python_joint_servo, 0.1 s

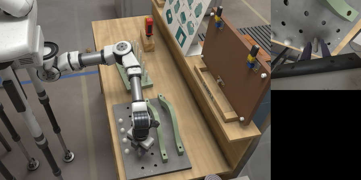R joints 1 101 99 97 80 80 46, 593 -397 75, 0 0 -100, 62 -79 0, 28. Torso joints 632. Camera 448 -966 1079, 15 68 -72, 98 -21 0
arm.servo_j([0.015, 1.758, 1.724, 1.686, 1.402, 1.403, 0.802])
arm.gripper.move(0.028)
torso.move(0.632)

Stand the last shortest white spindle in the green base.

arm.servo_j([0.015, 1.759, 1.723, 1.687, 1.401, 1.403, 0.802])
arm.gripper.move(0.000)
